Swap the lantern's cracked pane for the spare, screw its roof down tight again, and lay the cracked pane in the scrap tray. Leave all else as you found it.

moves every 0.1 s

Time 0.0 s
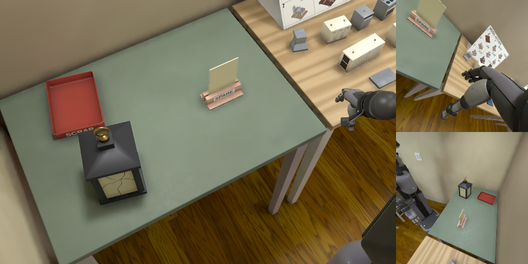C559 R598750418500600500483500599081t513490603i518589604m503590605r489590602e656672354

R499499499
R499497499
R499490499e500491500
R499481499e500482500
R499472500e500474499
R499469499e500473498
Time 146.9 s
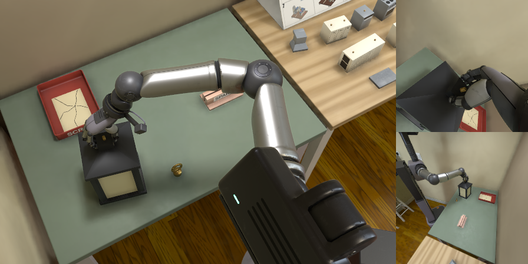C559 R437737389501600499404500471034t512516604i518563605m503563605r489563602e532687399

hold
R500501499t500522494i499487497m501493498r501497500
Rt500508499i500496500m500498500r500499500
Rt500499500i500501500m500501500r500501500
Rt500498500i500502500m500502500r500502500
Rt500497500i500503500m500503500r500503500
Rt500497500i500504500m500504500r500504500
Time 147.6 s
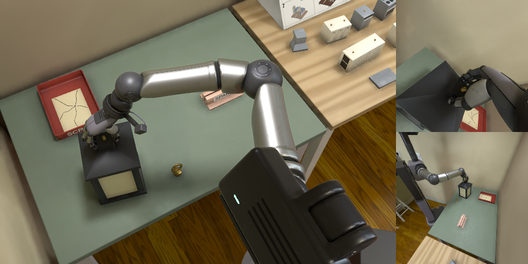C559 R437737389501600499404500471041t512512605i518566606m503566606r490566602e532687399

Rt500494500i500505500m500505500r500505500
Rt500496500i500503500m500503500
Rt500498500
hold
R500497499
R500488499
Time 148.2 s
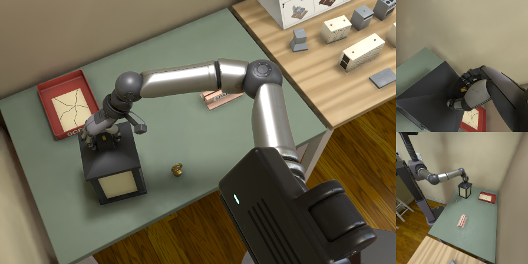C559 R436737389501600499404500471049t512508605i518569606m503569605r490570602e532687399

R501478499t500501500
R504468500500498500500
R509464503500496500500
R524470510500488500500
R540481518501480500500
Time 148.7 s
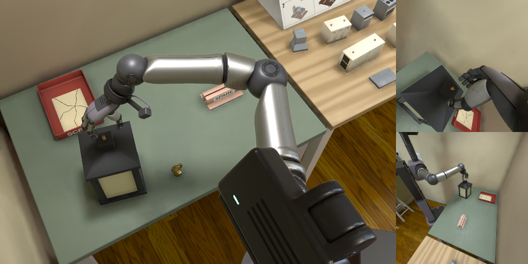C559 R442725391501600499407501463048t512509605i518569606m503569605r490570602e534687399

R553492523501473500500
R558500524501469499500
R555510520500467499500
R548521514500467499500
R539534507501467499500
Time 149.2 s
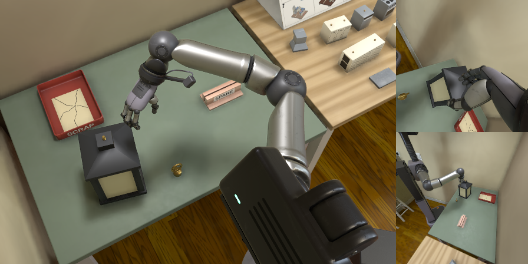C559 R465728401501600501434501425048t512509605i518569606m503569605r490570602e546696398

R531545501501467499500
R524555495501467500500
R519562491501468500500
R516566489501468500500
R515567488501468500500
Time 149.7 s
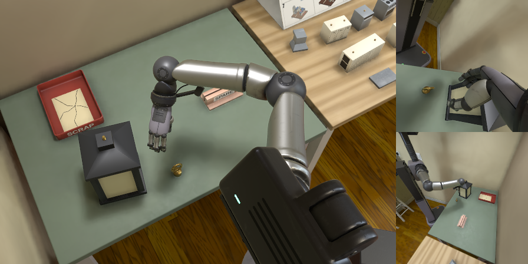C559 R475754398500600502478502403048t512509605i518569606m503569605r490570602e546697398

R514562489501470500500
R512554490501474500500
R509541492501480500500
R507528494501486500500
R504516496500491500500
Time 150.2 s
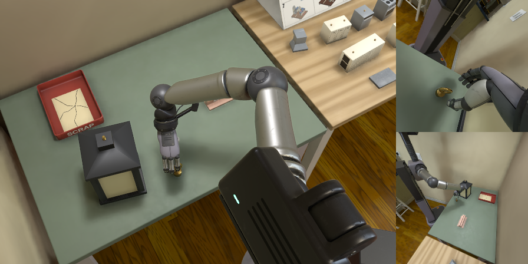C559 R479774395500600503511503401048t512509605i518569606m503569605r490570602e536693399

R503509498
hold
hold
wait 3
R500510499t500501500m500499500r500496500
R501521499501499500500t501509499i500496499m500497499
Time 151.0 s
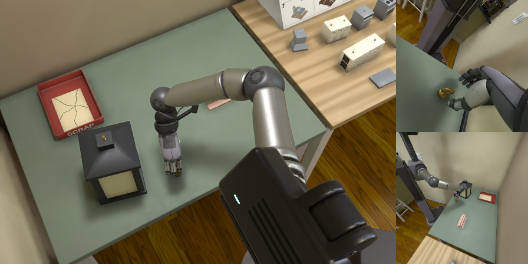C559 R479776395500600503513503401048t512509605i518569606m503569605r490570602e533693399

R502530499t500503500i500497500m500496500
R501532499t500507500i500496500m500497500
R501530499t501516497i499491499m500494499
R501526499t500499500i500499500m500499500
R500517499i500502500m500501500
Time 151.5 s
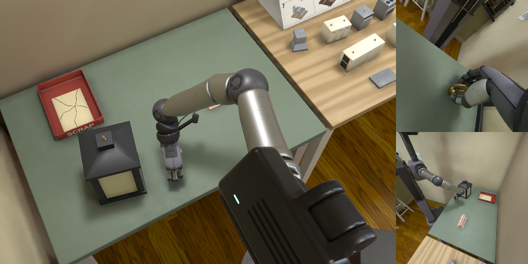C559 R480790395500600504514504401027t513522603i517561605m503563605r490566602e524695398

hold
Ri500502500
Rt500498500
hold
Rt500504500i500496500m500496500r500495500
Rt500505500i500495500m500495500
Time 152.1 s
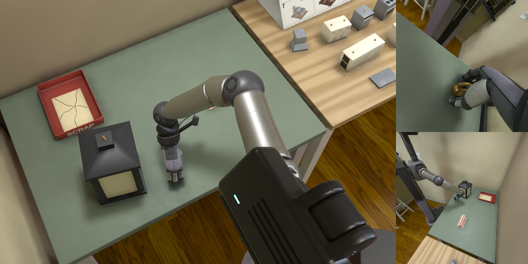C559 R480792395500600504514504401036t513515604i518563605m503563605r490564602e523695398

Rt500505500i500495500r500495500
Rt500504500i500495500m500495500r500494500
Rt500504500i500495500m500496500r500494500
Rt500504500i500495500m500495500r500494500
Rt500504500i500499500m500495500r500494500
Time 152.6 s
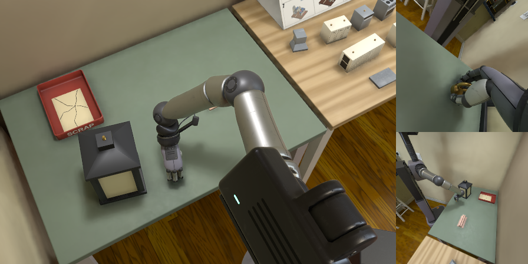C559 R480792395500600504514504401024t513521604i518557605m503557605r490556602e523695398

Rt500504500i500501500m500495500r500494500
Rt500502500i500497500m500500499r500497500
Rt500508498i500493498m500499499
R501498499t500509498m500498499
R501489499t501510497m500497499
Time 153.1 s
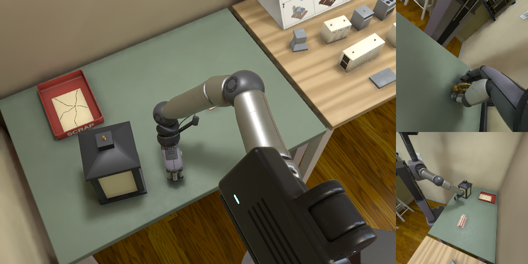C559 R480792395500600504514504401020t512523604i518556605m503555605r490551602e523695398

R500479499t501510497i499493499
R499468498t502511497i499493498
R498461498500501501500i499492498m501497499
R495453498t501512497i500491498
R492446498500502500500t501513496i500490498m500496499
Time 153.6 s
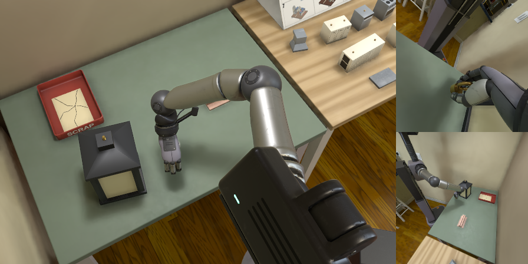C559 R479779395499600504513504401019t513524604i518557605m504555605r490551602e532693399

R489438497500503500500t501514495i500489497
R488434497500503499500t502516495i499488496m500494498r500498500
R488432497500503499500
R487432497500503500500
R484434497500503500500
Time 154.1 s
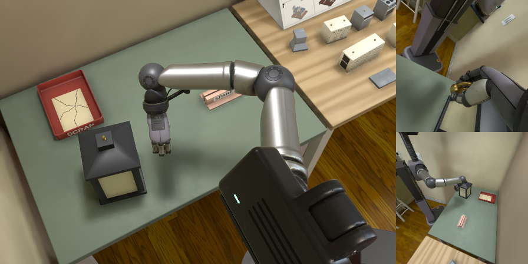C559 R474750394499600504509504400018t513524604i518556605m503554605r490549602e539692399

R481438497500503500500
R473447496500503500500e478478499
R464457494500503500500e467475497
R453470493500503500500
R445479492500503500500
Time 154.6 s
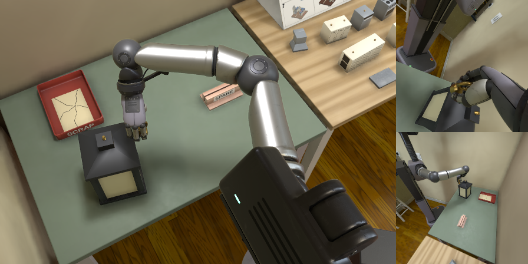C559 R461729393499600504504504400018t513524604i518556605m503554605r490549602e529683398

R443487492500503500500
R446492492500503500500
R459496494
R472497495
R484497497500501501500
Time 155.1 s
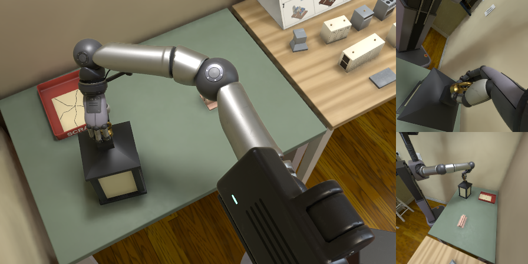C559 R439725390500600504501504400018t513524604i518556605m503554605r490549602e507676391

R492497498
hold
hold
hold
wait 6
R499502499
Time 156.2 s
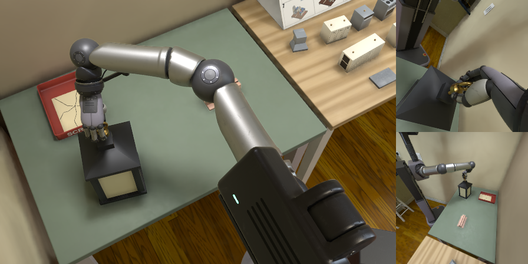C559 R437725390500600503500503400018t513524604i518556605m503554605r490549602e505676390

R497505499
R496507499
R498507499
R500506498500499500500
R501506498
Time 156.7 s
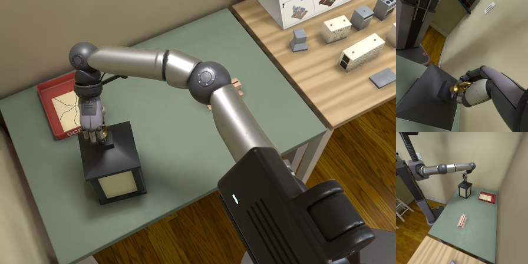C559 R436728390500600503500503400018t513524604i518556605m503554605r490549602e503677389

R501505498
R501504499
R501503499
R501502499501502500500
R500500499501508500500
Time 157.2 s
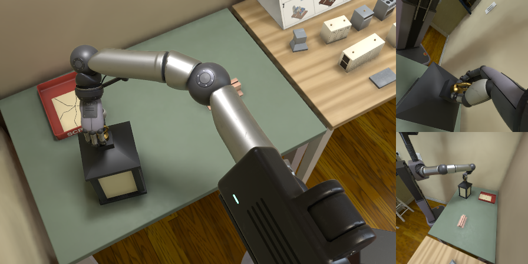C559 R436731390500600503501503400018t513524604i518556605m503553604r490549602e503678389

R500500499501517500500
R500500499500532500500
R501500500500545500500e542501517
R501500500500557500500
R501500500500564500500
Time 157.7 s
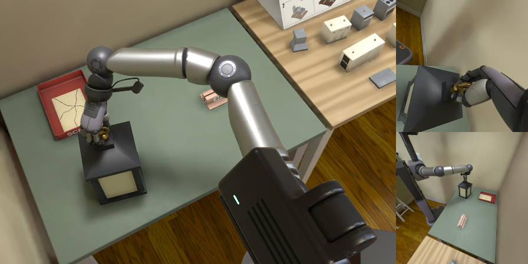C559 R436731390502600504452504413018t512524604i518556605m503553604r490549602e516678395

R501500500500565501500
R501500500500563501500
R501500500500560501500
R501500500500558501500e518502502
R501500500500557501500
